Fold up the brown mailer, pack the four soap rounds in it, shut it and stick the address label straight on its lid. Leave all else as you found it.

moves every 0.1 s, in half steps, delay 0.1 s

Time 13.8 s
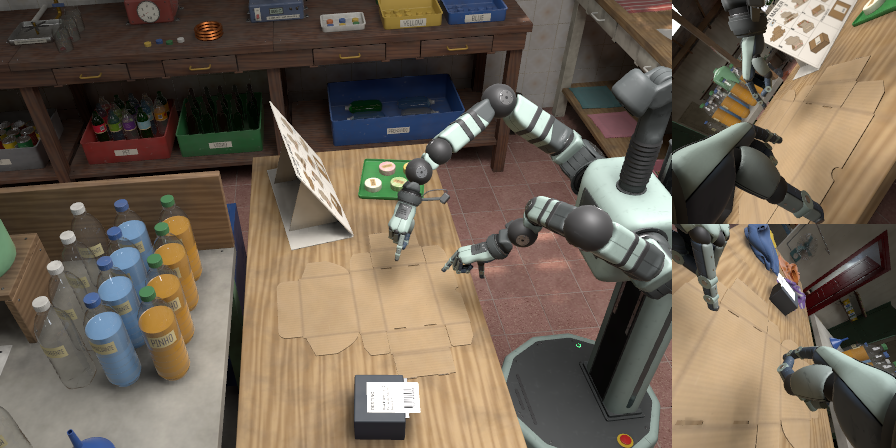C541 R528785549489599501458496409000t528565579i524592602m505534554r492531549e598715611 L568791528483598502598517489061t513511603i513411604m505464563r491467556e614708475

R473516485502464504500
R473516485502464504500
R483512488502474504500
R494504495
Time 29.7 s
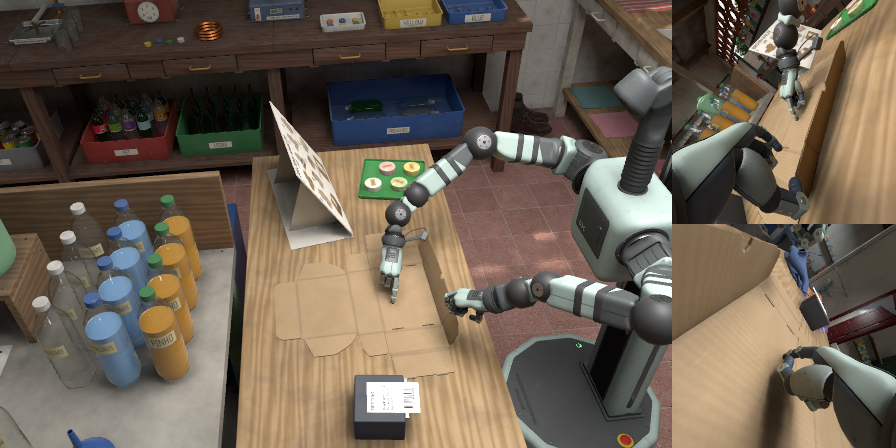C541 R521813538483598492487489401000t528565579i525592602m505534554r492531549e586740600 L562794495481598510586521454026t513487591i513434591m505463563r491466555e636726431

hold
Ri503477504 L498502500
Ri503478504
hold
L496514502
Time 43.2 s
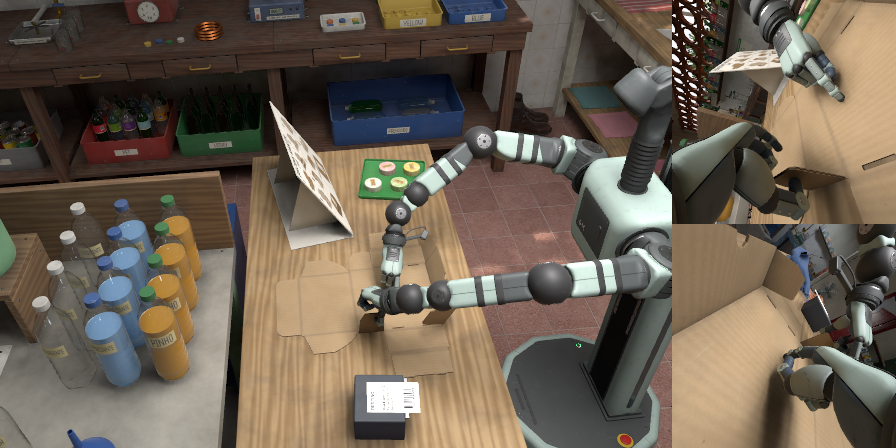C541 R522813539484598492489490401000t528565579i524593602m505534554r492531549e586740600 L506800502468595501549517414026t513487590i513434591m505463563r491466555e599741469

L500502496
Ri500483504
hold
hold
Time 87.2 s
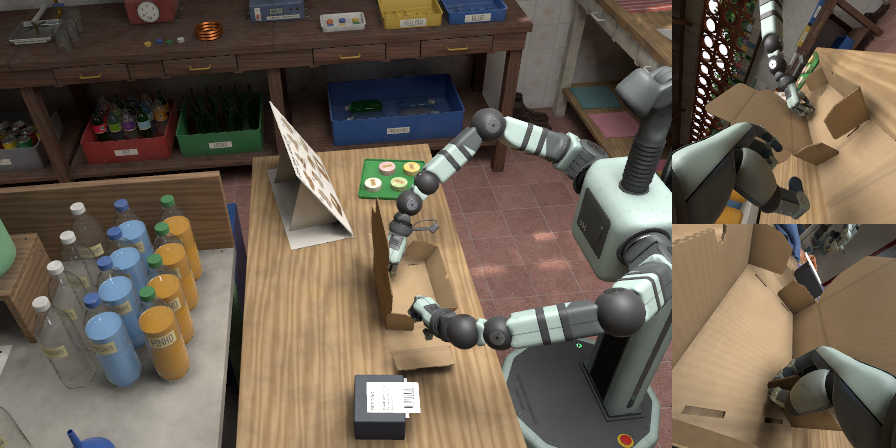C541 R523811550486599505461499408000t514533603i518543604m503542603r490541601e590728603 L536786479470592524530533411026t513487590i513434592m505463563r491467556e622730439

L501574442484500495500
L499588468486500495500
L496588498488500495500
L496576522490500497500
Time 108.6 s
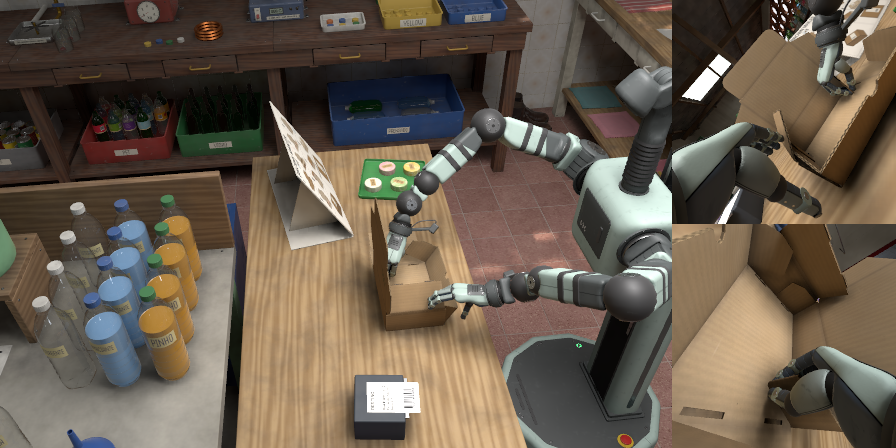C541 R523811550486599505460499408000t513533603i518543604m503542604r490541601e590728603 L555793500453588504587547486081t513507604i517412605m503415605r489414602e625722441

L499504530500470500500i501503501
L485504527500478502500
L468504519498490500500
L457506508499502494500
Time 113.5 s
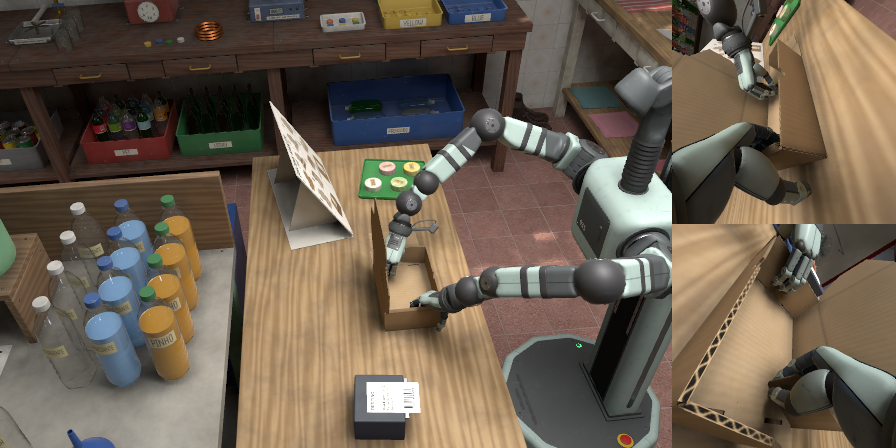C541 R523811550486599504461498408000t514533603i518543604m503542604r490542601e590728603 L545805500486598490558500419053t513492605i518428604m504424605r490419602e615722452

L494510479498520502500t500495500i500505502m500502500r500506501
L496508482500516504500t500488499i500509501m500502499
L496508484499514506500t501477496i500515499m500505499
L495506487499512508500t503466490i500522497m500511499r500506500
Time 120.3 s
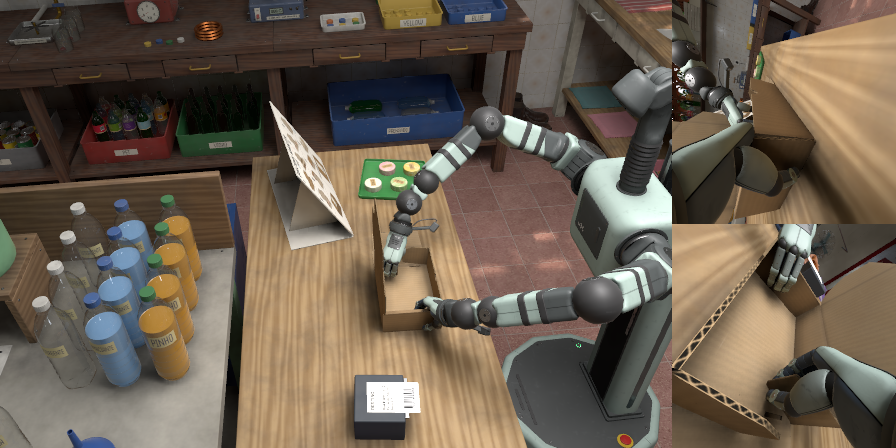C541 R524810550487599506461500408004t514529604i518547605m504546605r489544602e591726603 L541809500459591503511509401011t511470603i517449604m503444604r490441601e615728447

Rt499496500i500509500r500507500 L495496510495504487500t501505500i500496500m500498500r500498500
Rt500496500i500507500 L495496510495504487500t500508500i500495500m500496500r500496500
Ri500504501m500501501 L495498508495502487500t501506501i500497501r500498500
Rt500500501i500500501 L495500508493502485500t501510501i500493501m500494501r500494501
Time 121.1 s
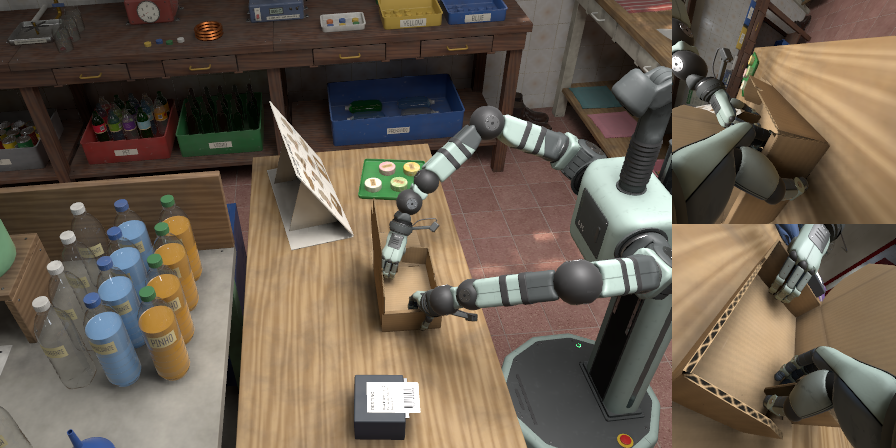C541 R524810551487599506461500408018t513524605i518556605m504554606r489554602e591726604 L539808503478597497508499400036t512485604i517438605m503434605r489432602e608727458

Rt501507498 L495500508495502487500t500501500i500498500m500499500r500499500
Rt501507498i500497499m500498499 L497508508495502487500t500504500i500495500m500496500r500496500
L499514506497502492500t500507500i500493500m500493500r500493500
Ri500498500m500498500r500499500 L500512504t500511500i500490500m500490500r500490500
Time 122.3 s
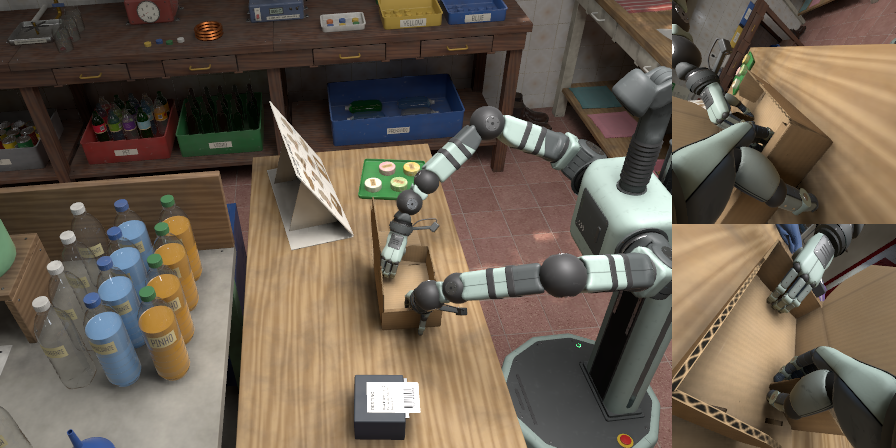C541 R524810551487599506461500408010t513529604i518553605m504552605r489552602e591726604 L538809505489599494506494400064t512501605i517426605m504422605r489421602e604730465

Ri500501500 Li500504500m500502500
Lt500496500i500504500r500504500
Rt500499500
Lt500498500
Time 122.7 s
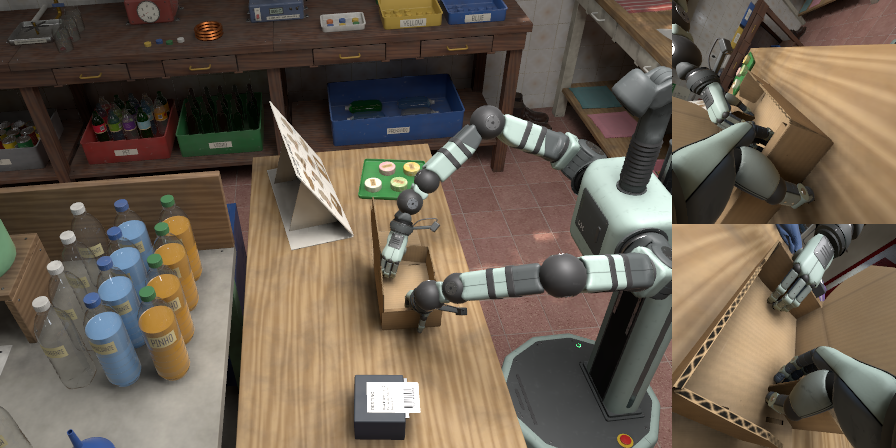C541 R524810551487599506460500408013t513527604i518553605m504553605r489554602e591726604 L538809505489599494506495400056t512494605i517427605m503424605r489429602e604730465

Rt500502500 L502510500t500502500i500503500
Ri500499500 L502514500t500503500i501502500m500499500
Rt500504499m500498499r500498500 L504520500t500503500
Rt500497501i500500501m500501500r500501500 L504526500t500502500
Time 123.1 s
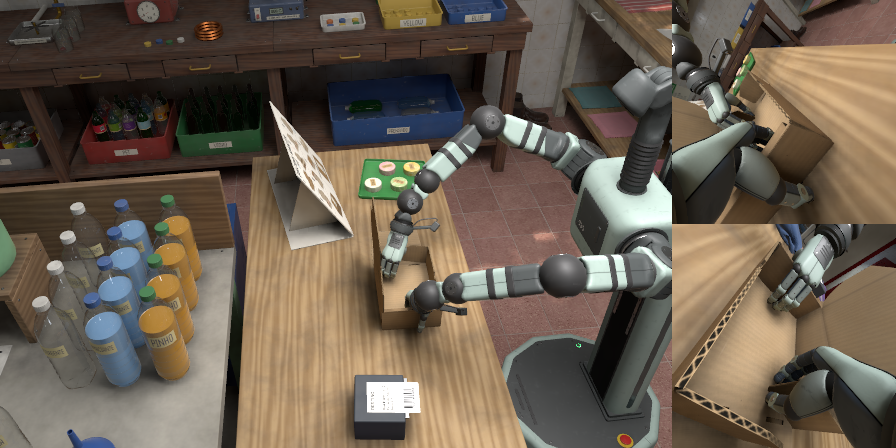C541 R525810551487599506460500408013t513528604i518554605m504553605r489554602e591726604 L538809505489599494506495400057t512495605i517428605m503424605r489430602e604730465

Rt500496501r500501500 L504528498t500502500i500501501
L504530498
L504532498
hold
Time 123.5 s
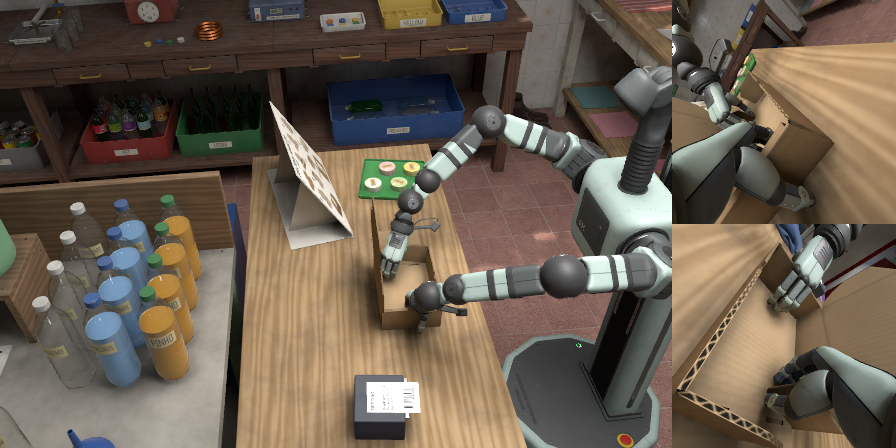C541 R525810551487599506461500408016t513525605i518554606m504553605r489554602e591726604 L537809505488599495506496400060t512499605i517429605m503424605r489430602e603731464

Lt501498500
Rt500501500 Lt501497500i500501500
hold
R500496502 Lt500499500
R500488504i500500499 L502534496i501500501
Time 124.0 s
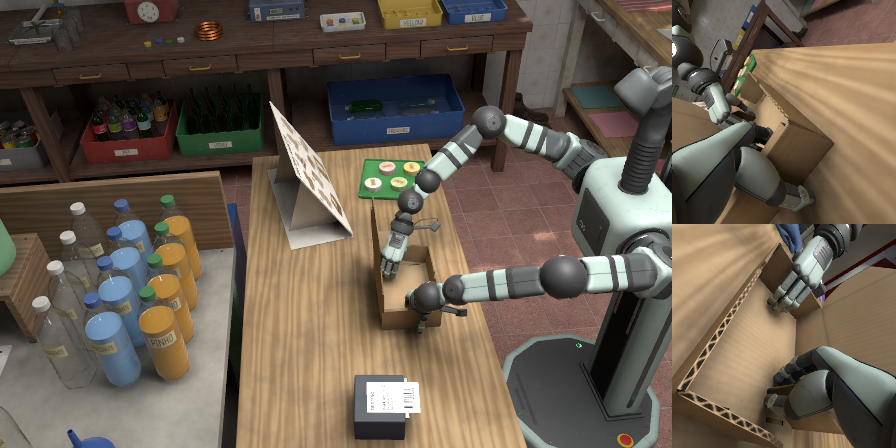C541 R525810551487599506461500408016t513525605i518554606m504553605r489554602e591726604 L538809505489599496506496400058t512497605i517429605m503424605r489430602e603731464

R501480510500494500500t500498500i500502500m500502500r500502500 Lt500501500
R501474516500488500500i500502500
R500472522500482500500i500502500m500502500
R502468524498476500500t500497500i500503500m500503500r500503500
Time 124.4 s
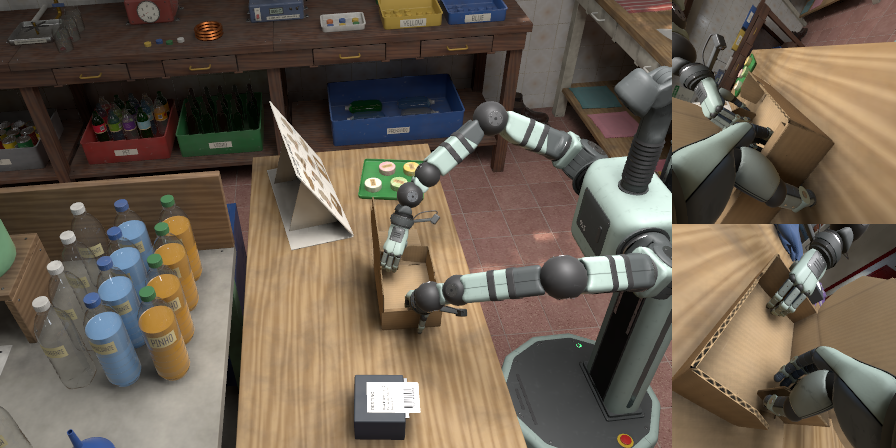C541 R525805553487599505466500406019t513523605i518555606m504555605r489556602e592724605 L537809505488599496506497400060t512498605i517429605m503424605r489430602e603732465

R504458524498474500500t500498500i500502500r500502500 L504534496
R504446526500476500500t500496500i500505500m500505500r500504500 Li500499501
R505438529500478500500t500499500i500502500m500502500r500501500
R509436535498482500500t500496500i500504500m500504500r500504500
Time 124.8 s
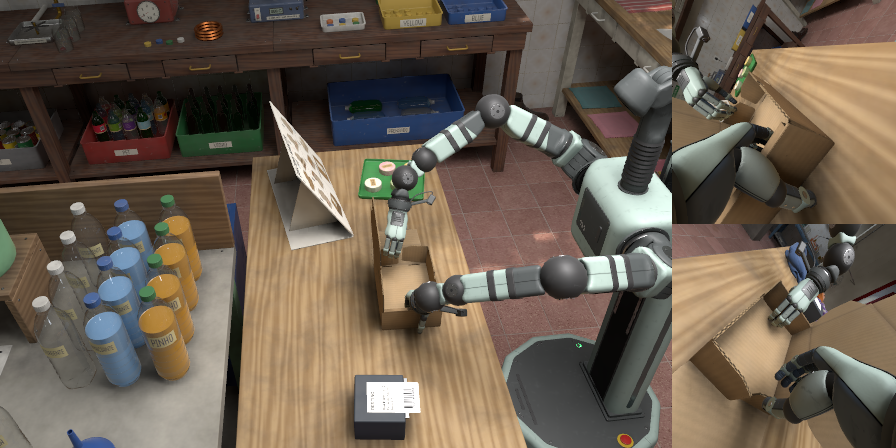C541 R526795559486599502484500401026t512520605i518559605m504559605r489559602e594721609 L537809505488599496506497400060t513499605i517429605m503424605r489430602e603732464

R511444551492490501500t500498500i500501500m500501500r500501500 Li500499500
R513456574486498501500t500495500i500504500m500504500r500504500
R510474567488502501500t500495500i500505500m500505500r500505500
R505490535494502499500
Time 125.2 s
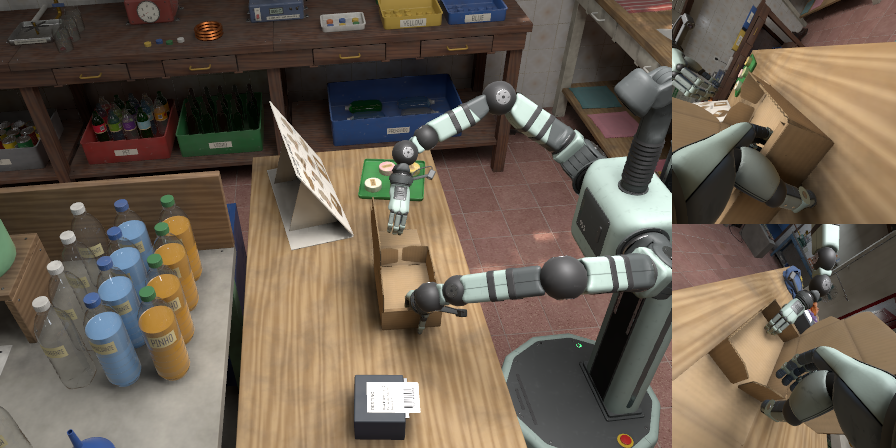C541 R529784571485599494489493401033t512517605i518562605m504562605r489562602e599717619 L537809505488599496506497400060t512499605i517429604m503424605r489430602e603732464

hold
hold
hold
hold
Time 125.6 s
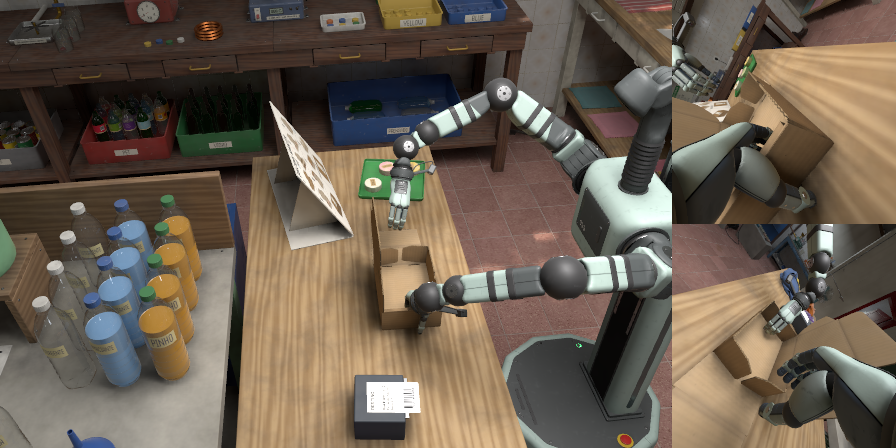C541 R530783573485599493489491401039t512514605i518566605m503566605r489566602e601717623 L537809505488599496505497400060t512499605i517429604m503424605r489430602e603732464

R498502500
R496504500
hold
hold
R498500500
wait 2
Rt500497500i499503501m500496498r500499500
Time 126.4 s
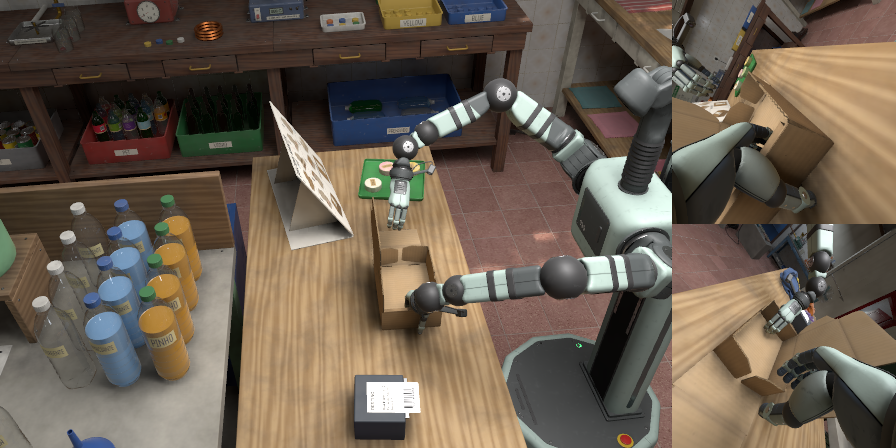C541 R529784573485599493489491401039t512514605i518566605m503566605r489566602e601717622 L537809505488599496505497400060t512499605i517429604m503424605r489430602e603732464

Rt500490501i498511501m500483489r501488495
Rt500482500i496518500m501473473r502472480
Rt501480498i496519497m502477465r502470464
Rt501486497m501488473r500481463
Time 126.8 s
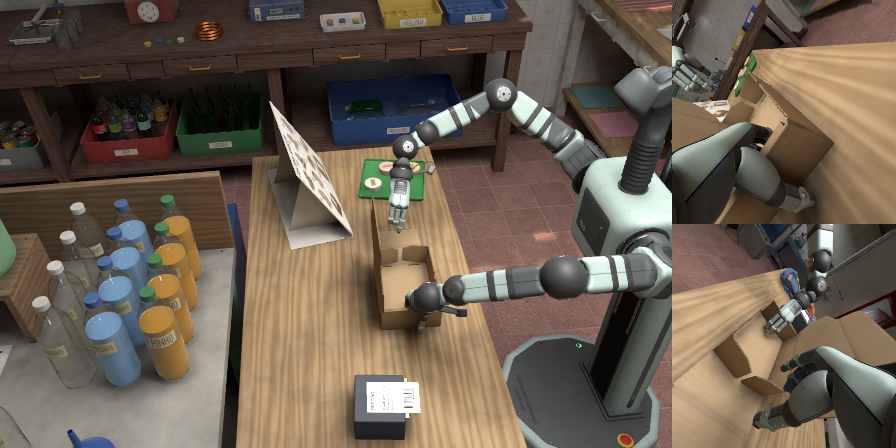C541 R529784573485599493489491401049t512500606i515581606m504543586r491545590e601717622 L537809505488599496505497400060t512499605i517429604m503424605r489430602e603732464

Rr500494477
Rm500498494r501499491
Rt500498500m500500496r501500495
Rm500500496r501501496
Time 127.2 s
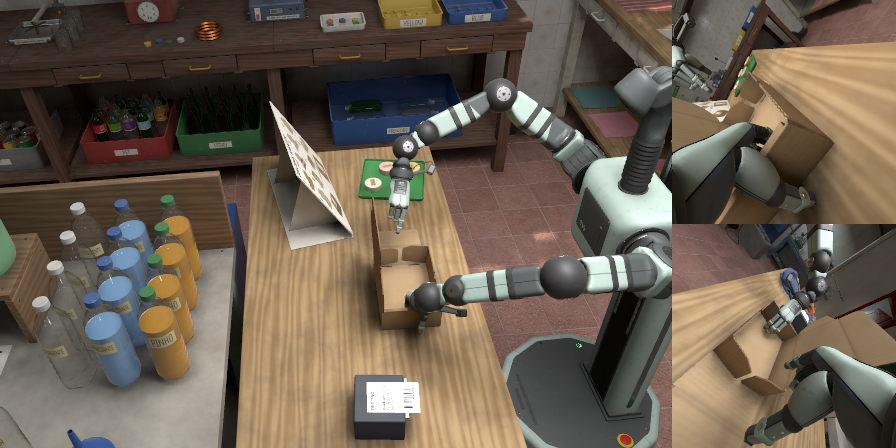C541 R529784573485599493489491401058t513490603i513586605m505536565r491533559e601717622 L537809505488599496505497400060t512499605i517429604m503424605r489430602e603732464

hold
hold
R498504504498502500500t500501501i500501500
R497506508498504502500t500504501i500499500
R499508510498504502500t500505501i500498500
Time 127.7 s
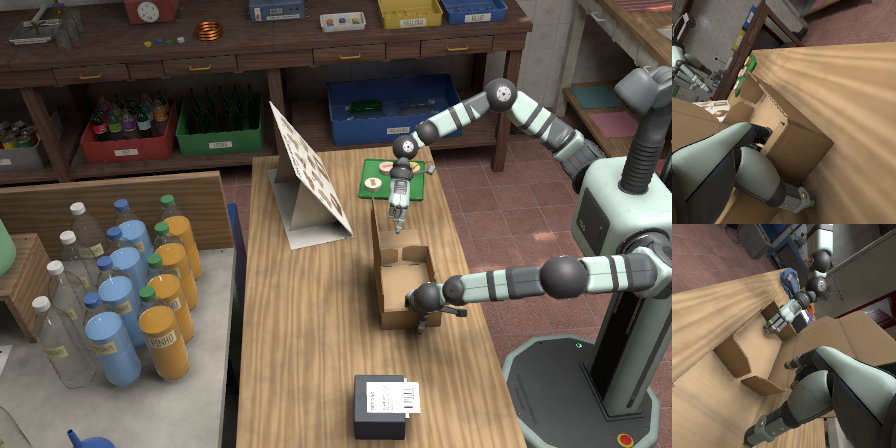C541 R529784573485599493488491401059t513489603i513585605m505536562r492534556e601717623 L537809505488599496505497400061t512499605i517429604m503424605r489430602e603732464

R497508508498502504500t500503501i500497501
R497508508498502504500t500507502i500493502m500500499r500500498
R497508508498504502500t500501500i500496498m500501500r499500500
R499506510498504502500t500503499i500498498
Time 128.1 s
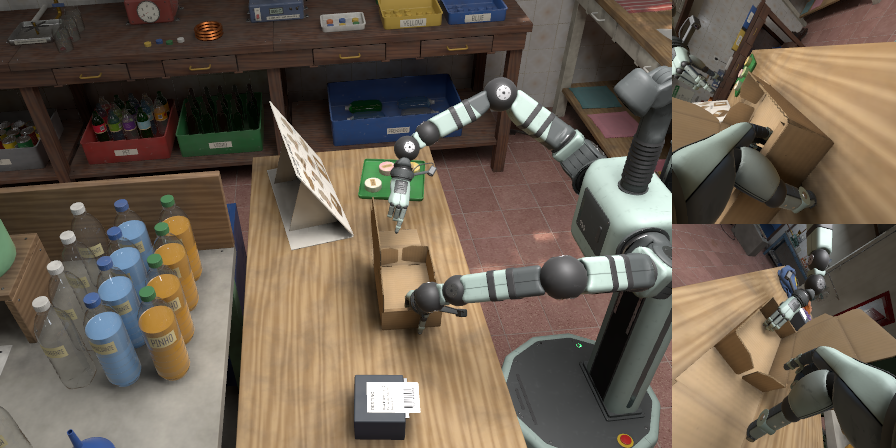C541 R529785575483598491487489402052t513495605i513582606m505536562r492534555e602717625 L537809505488599496505497400060t512499605i517429604m503424605r489430602e603732464

R499506510498504502500t500503497i500500496r500500501
R497506510498502502500t500504496i500498493
R497508508498502502500t500505494i500496494
R497508508498504504500t499504494i499496494
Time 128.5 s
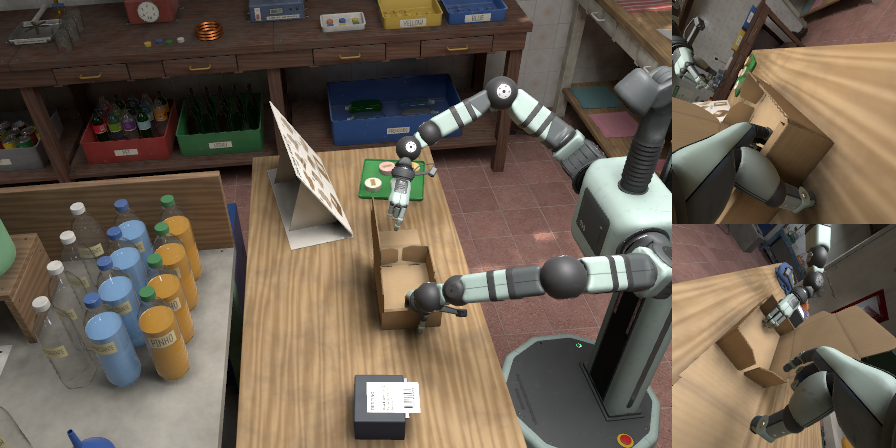C541 R529786577481598490484487402045t513500603i513577602m505537562r491534556e602718627 L537809505488599496506497400060t512499605i517429604m503424605r489430602e603732464

R499506508496504504500t499504494i499496494
R497506508t500505493i500496494
R497508510498502502500t500505494i500496495
R497510512498504502500t500504496i500496498
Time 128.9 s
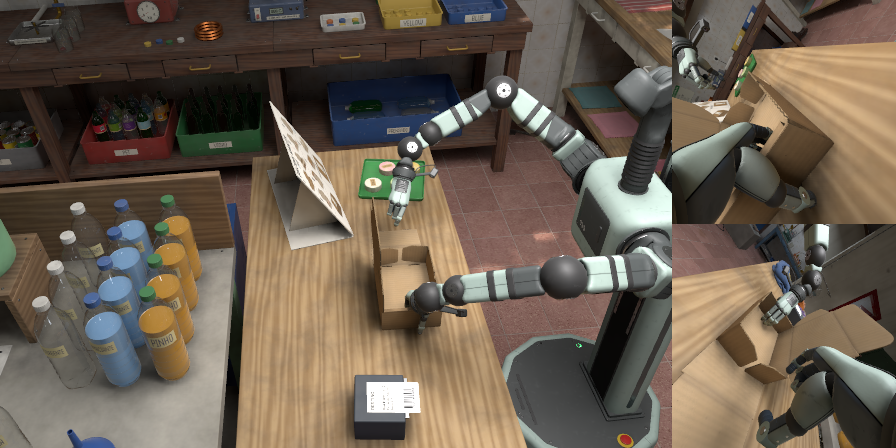C541 R529788579479597488482484403036t513506595i512571594m505537562r492534556e603719629 L537809505488599496506497400060t512499605i517429604m503424605r489430602e603732464

R499516516498504502500t500505497i500496499
R497534528498502502500t500502499i500498499
R496552542t500504499i500496499m500500498r500500498
R495568556t500501500i500499500m500499500r500500499
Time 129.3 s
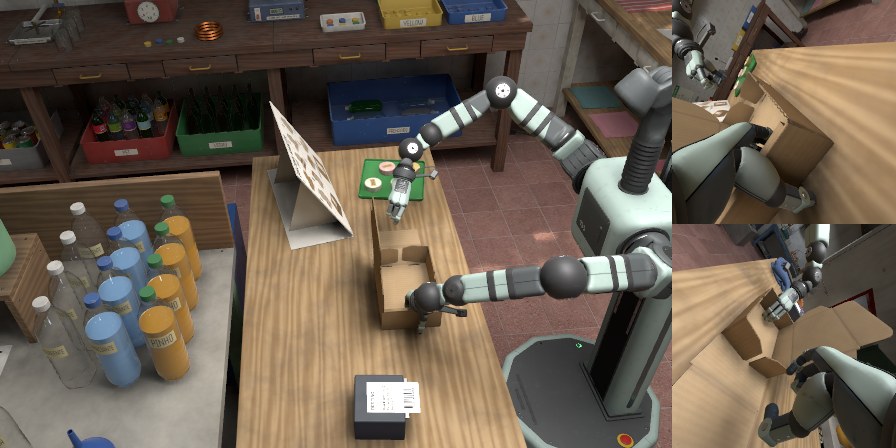C541 R528791582477596487481483403028t513511591i513567591m505537562r492534556e603721632 L537809505488599496505497400061t512499605i517429604m503424605r489430602e603732464

R495578558t500503500i500497500e491552527
R496580542t501500500i500501500m500500501r500500501
R498572520i500501500
R500542504
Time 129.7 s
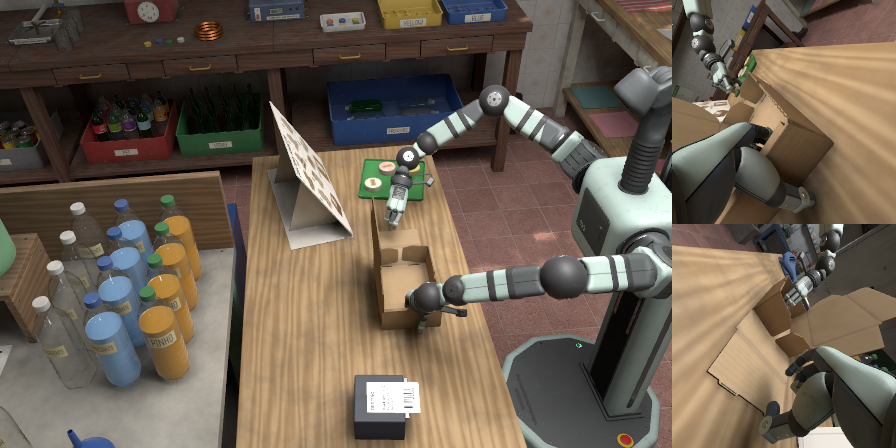C541 R528807593477596487481482404024t513513590i513564591m505536562r492534555e601731637 L537809505488599496506497400060t512499605i517429604m503424605r489430602e603732464

R500516498
hold
hold
hold
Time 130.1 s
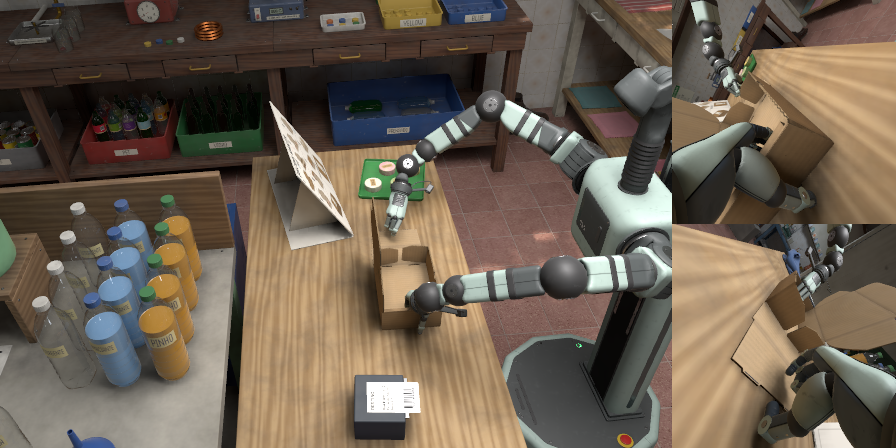C541 R528812594477596487481482403026t514513590i513566591m505537562r492534555e600734637 L537809505488599496505497400060t512499605i517429604m503424605r489430602e603732464

hold
hold
R498500498
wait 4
R498504500
hold
R500506500
hold
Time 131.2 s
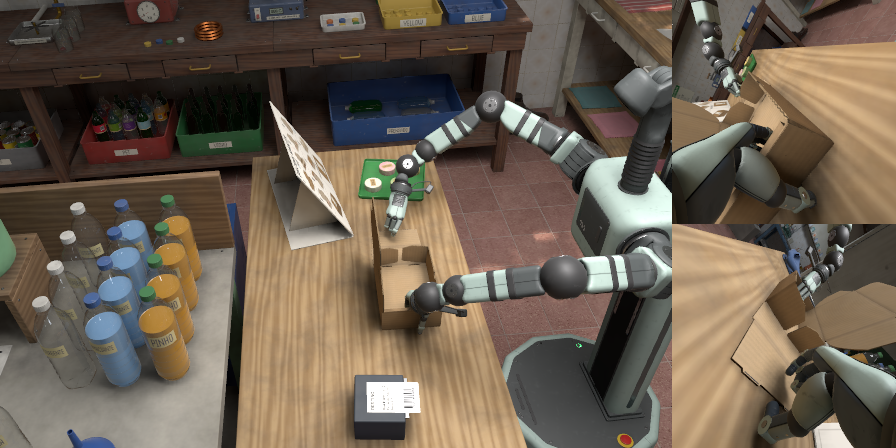C541 R528813594477596487481482403026t514513590i513566591m505537562r492534555e600734636 L537809505488599496505497400060t512499605i517429604m503424605r489430602e603732464

R498506500
R498506500
hold
R500504500
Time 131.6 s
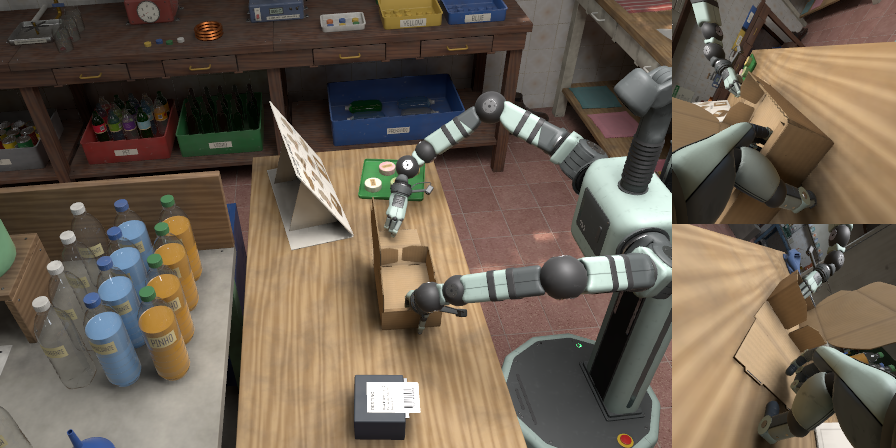C541 R528814594477596487481482403026t514513590i513566591m505537562r492534555e599735636 L537809505488599496505497400060t512499605i517429604m503424605r489430602e603732464

hold
hold
hold
R498504498t501500500
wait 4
R499504494
R499504486
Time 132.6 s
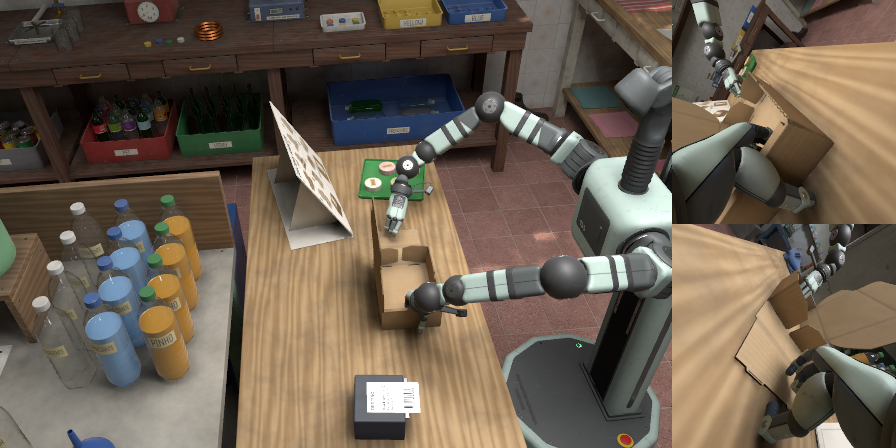C541 R528814594477596487481483403025t514513590i513566591m505537562r492534555e599735636 L537809505488599496506497400061t512499605i517429604m503424605r489430602e603732464

R499504484500500500500
R499504486
R499504490
R501504490
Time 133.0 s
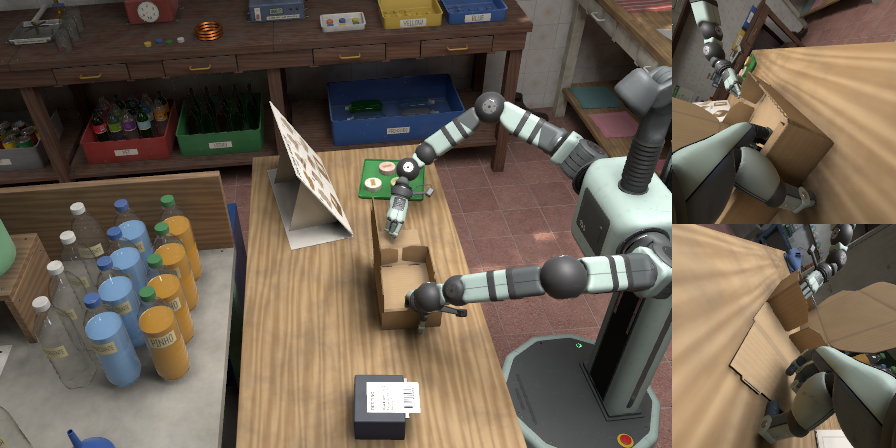C541 R528814591477596488481483403025t514513590i513566591m505537562r492534555e599734635 L537809505488599496506497400061t512499605i517429604m503424605r489430602e603732464

R501504490
R501504490500500500500
R499504488t502501500
hold
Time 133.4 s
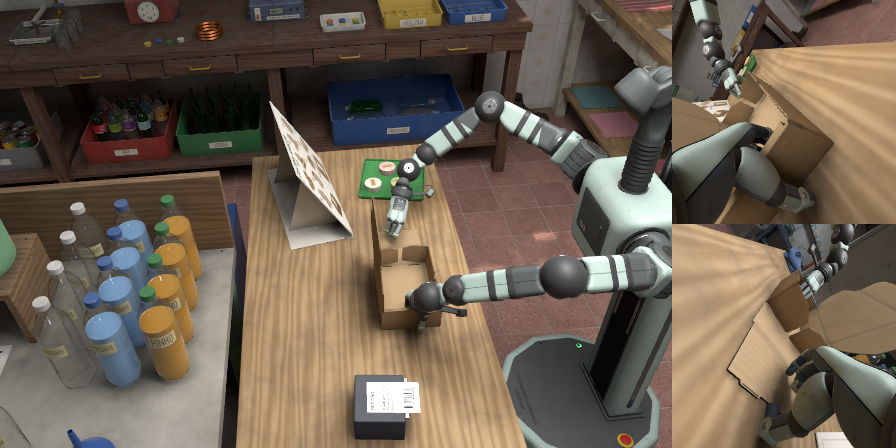C541 R528814590476596488480483403027t513512591i513566591m505537562r492534555e599733635 L537809505488599496506497400061t512499605i517429604m503424605r489430602e603732464

Rt502502500
hold
Rt502503500
hold
R501506490t502504499
hold
Rt503505499
R499504488
hold
Rt504505499
R499504486
Rt504506499
hold
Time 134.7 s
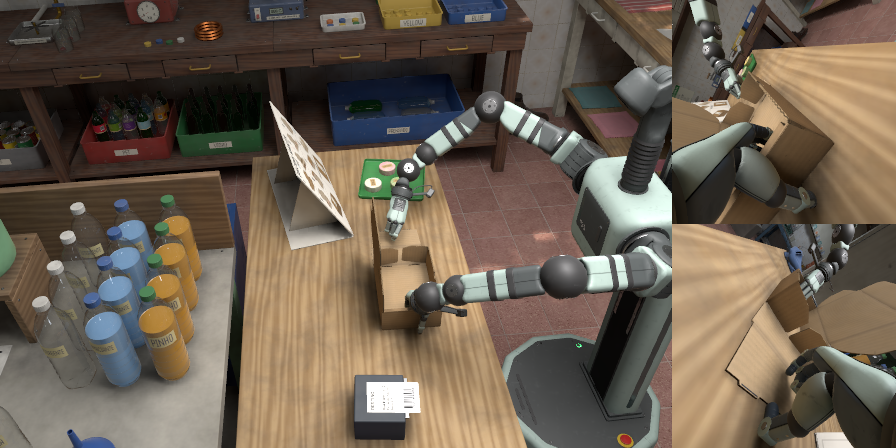C541 R528814590476596489480484403027t513511591i513566591m505537562r492534555e598733634 L537809505488599496506497400061t512499605i517429604m503424605r489430602e603732464

Rt504506498
Rt504507498
hold
R503502484
R503498484498498500500
R503492484t505507497
R503488484
R502482482
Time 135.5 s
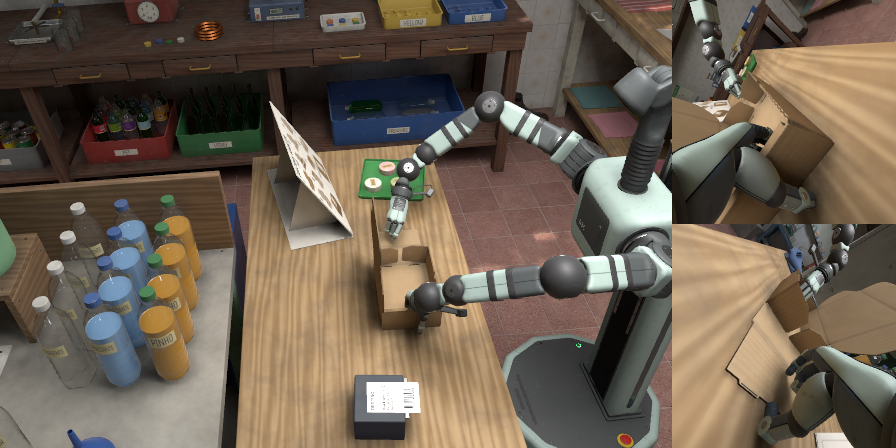C541 R528813590477597488481484403026t514512591i513566591m505537562r492534555e599733634 L537809505489599496505497400061t512499605i517429604m503424605r489430602e603732464

R502478480
R502476478
R504476474
R504478474498498500500
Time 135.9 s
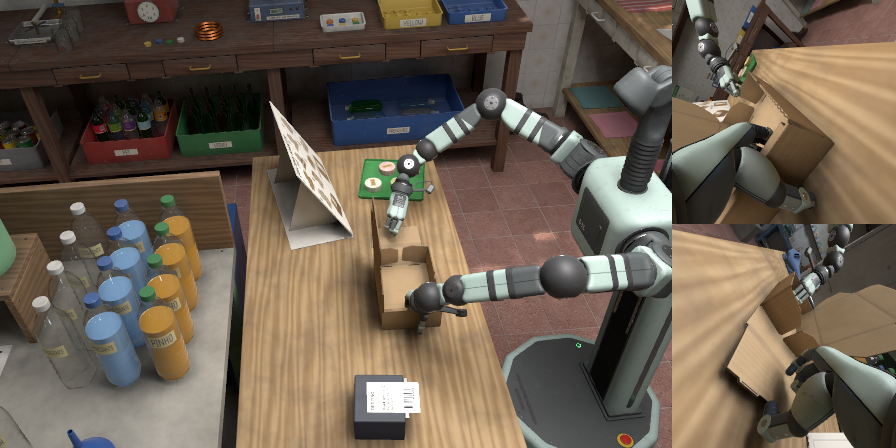C541 R528809590476596488481483403026t514513591i513566591m505537562r492534555e600731634 L537809505488599496506497400061t512500604i517429604m503424605r489430602e603732464

R504482476t504505497
R502486474
R503488472498500500500t504503498
R502492474t504502499
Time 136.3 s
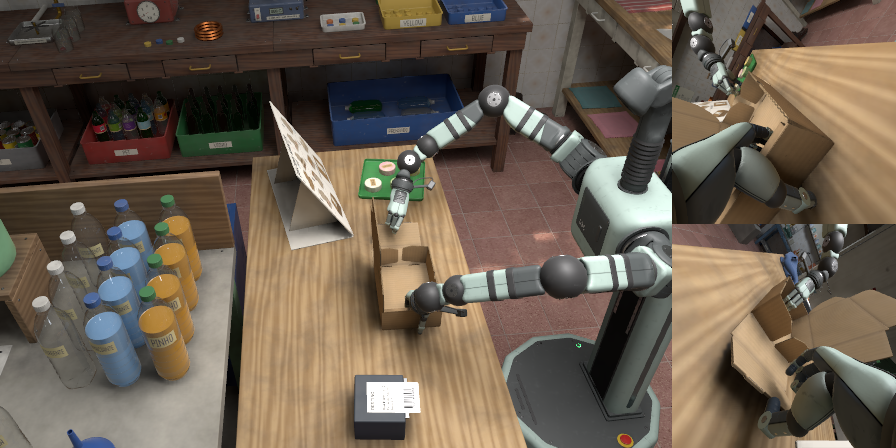C541 R528805588476596488481483403022t515516589i513566591m505537562r492534555e601728634 L537809505488599496506497400061t512500604i517429604m503424605r489430602e603732464

hold
hold
Rt503500500
hold
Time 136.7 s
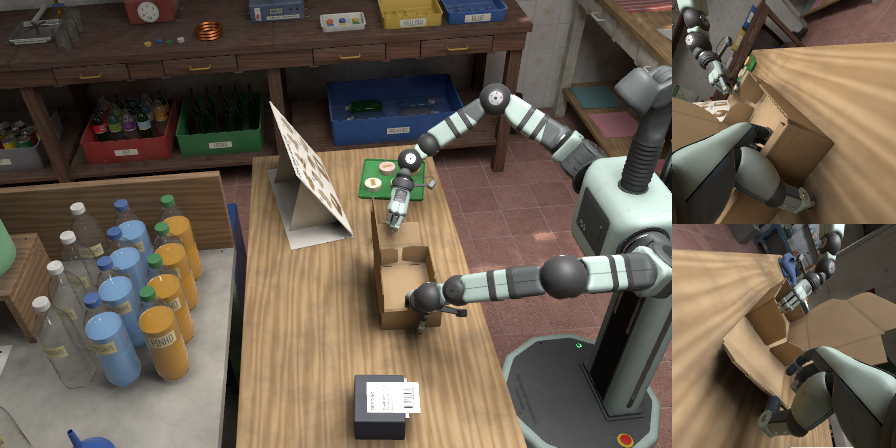C541 R528802586476596487481483403022t515517589i513566591m505537562r492534555e601727633 L537809505488599496506497400061t512500604i517429604m503424605r489430602e603732464

R502510498494500499500t503499500
R502510518488500501500t503499500
R501518530482500500500t503498501
R499530528480500502500
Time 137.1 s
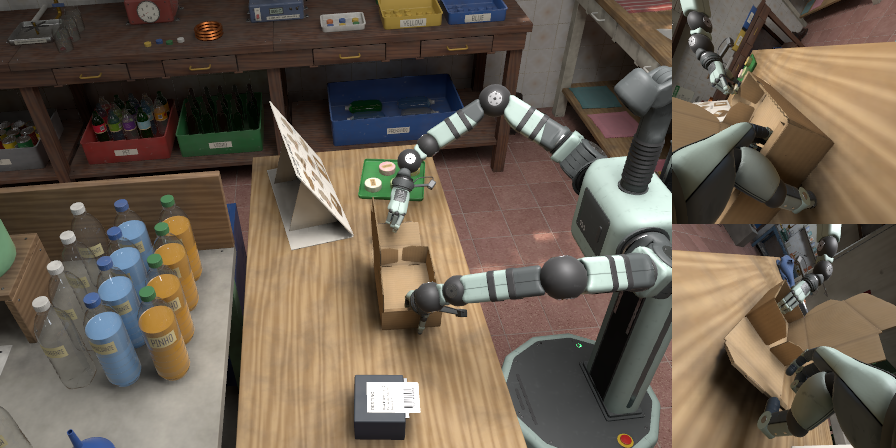C541 R528803588476596484482479404023t516515589i513566591m505537562r492534555e601729636 L537809505489599496505497400061t512499605i517429604m503424605r489430602e603732464

R498536516482502504500t501498501
R498534500488502503500t497499501
R499526492494500501500t496499500
Rt496500500
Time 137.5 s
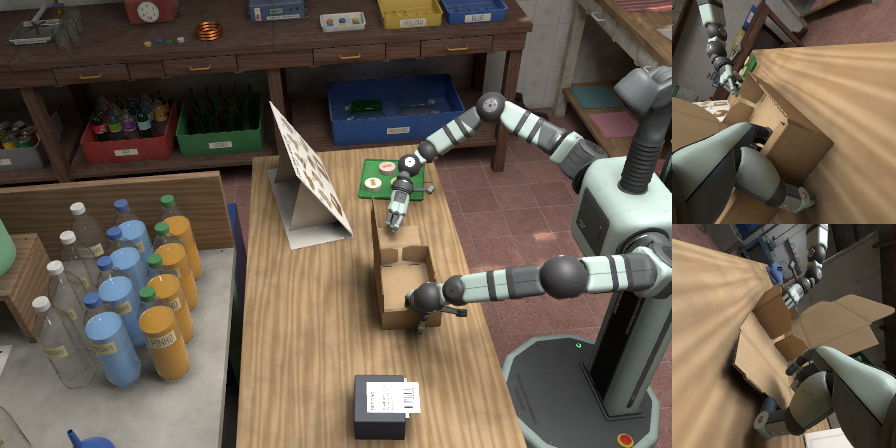C541 R529810591474592472482467407025t518513590i513566591m505537562r492534555e601738641 L537809505488599496506497400061t512499605i517429604m503423605r489430602e603732464

Rt497500500
hold
hold
R497504488502500500500
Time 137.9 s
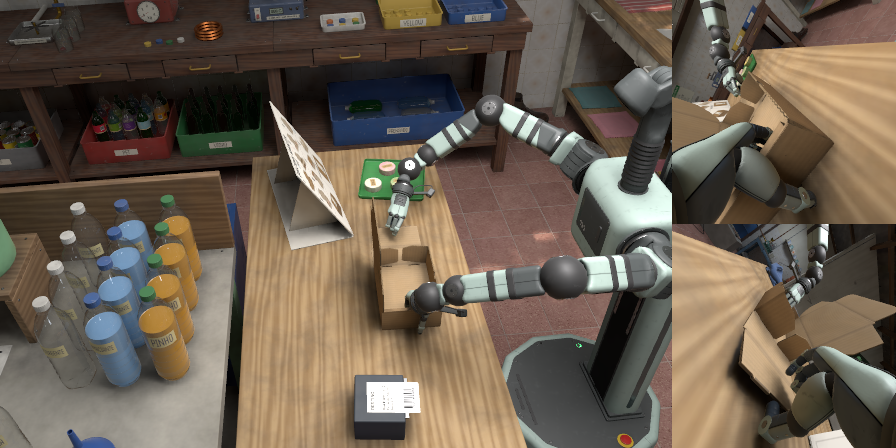C541 R528811590474592471482466408025t513513591i513566591m505537562r492534555e601740641 L537809505488599496506497400061t512499605i517429604m503424605r489430602e603732464

R496506474504502500500
R499500468502502500500
R501492468496500500500
R500480474494500501500
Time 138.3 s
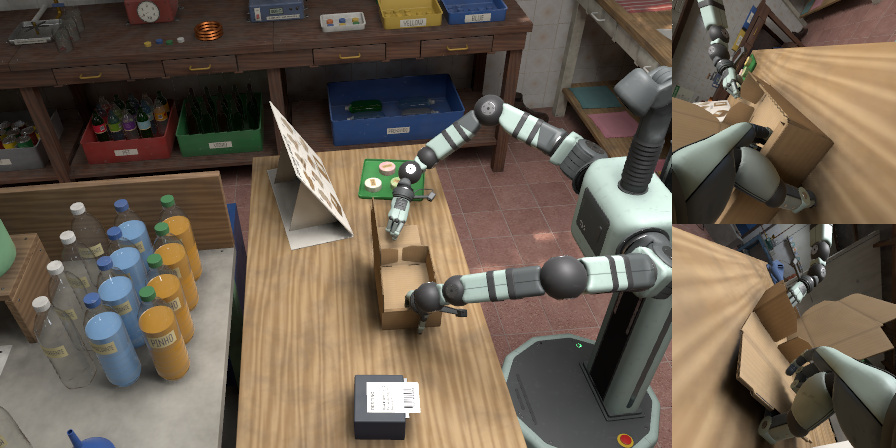C541 R528811585473592472481467408026t513513591i513566591m505537562r492534555e600738639 L537809505488599496505497400061t512499605i517429604m503424605r489430602e603732464

R500468476492500501500t501501500
R501456472490500501500
R501450472490498501500
R501448470490498501500
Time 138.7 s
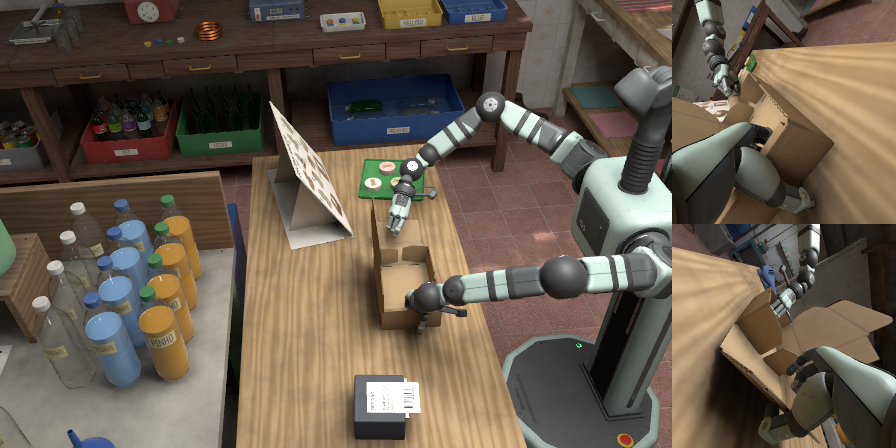C541 R528804581472590467481461410026t513512591i513566591m505537562r492534555e601736639 L537809505488599496505497400061t512499605i517429604m503424605r489430602e603732464

R501452470492500501500
R500472480
R501490490498500502500t501502499
R500500498
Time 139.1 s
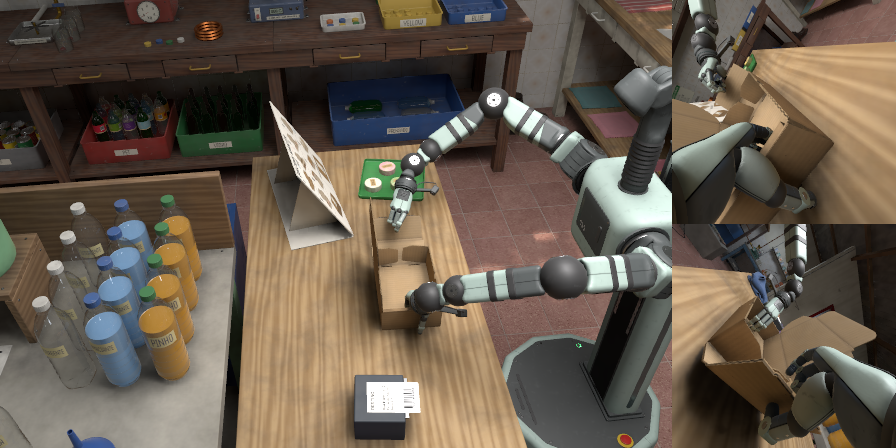C541 R529796576471588463482457412026t513512591i513566591m505537562r492534555e602733639 L537809505488599496505497400061t512499605i517429604m503424605r489430602e603732464

hold
R498498496t502501499
R498480476496500500500
R500462454492500499500
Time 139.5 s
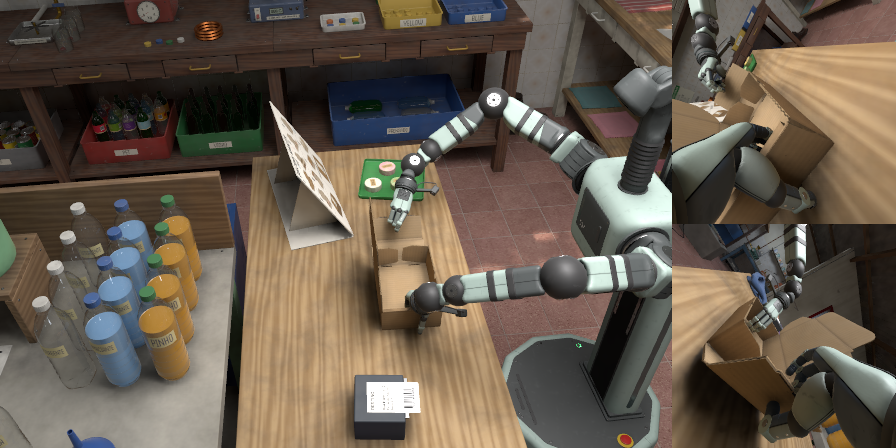C541 R529795575471588462482456412025t514514590i513566591m505537562r492534555e602733639 L537809505488599496505497400061t512499605i517429604m503424605r489430602e603732464

R501458442490500501500t501500500
R502464436492500501500e493494487
R503478430492500499500e488496479
R503488430494500499500e484496472
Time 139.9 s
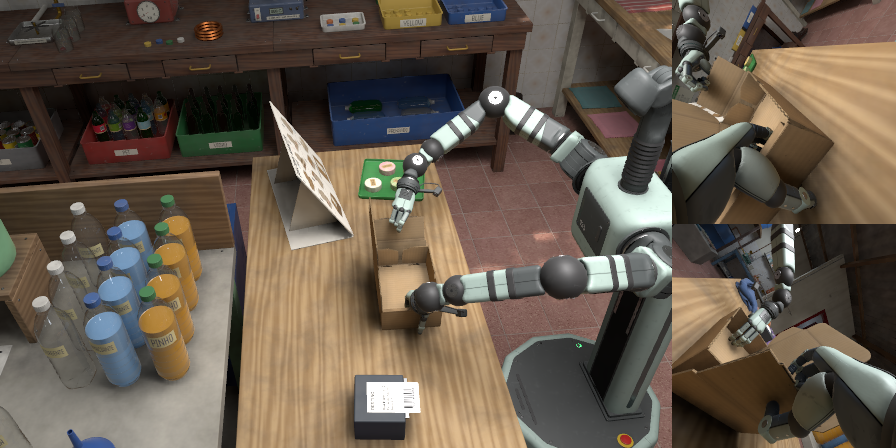C541 R529786563470585456483450415026t514513590i513566591m505537562r492534556e601730637 L537809505488599496506497400061t512499605i517429604m503424605r489430602e603732464

R503496430494500501500r500499499e481502470
R502502434t502501500
R502510454
R500510476496502498500t503505498m501497499
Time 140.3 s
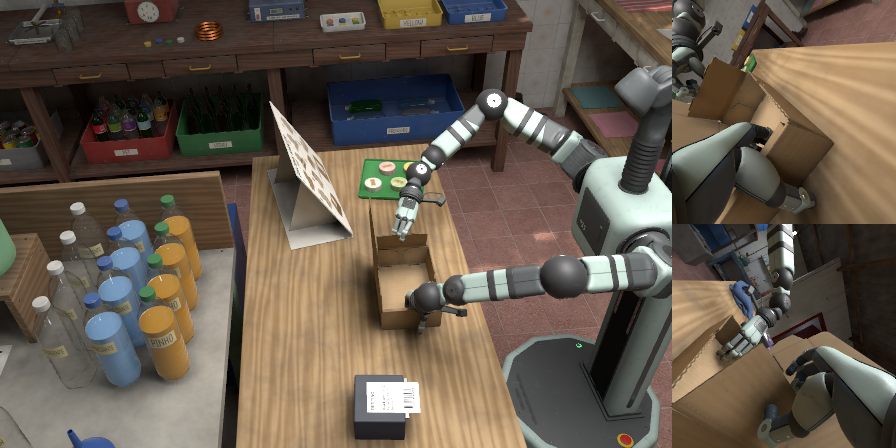C541 R530784550470584454484448416028t514511591i513566591m505538563r492534555e598729631 L537809505488599496506497400061t512499605i517429604m503424605r489430602e603732464

R498504496t502503499m500499500
hold
hold
R496492540496500502500
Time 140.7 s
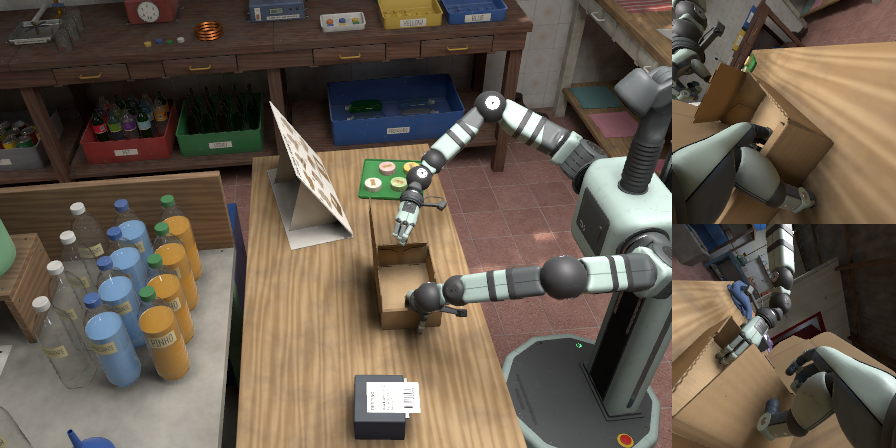C541 R530785549470583453483447417024t515514590i513566591m505536563r492534555e597730630 L537809505488599496506497400061t512499605i517429604m503424605r489430602e603732464

R494484582492500501500
R492494606490500503500t500499500 L504534498
R492508602488500503500t498499501
R493524596488500503500t498498501
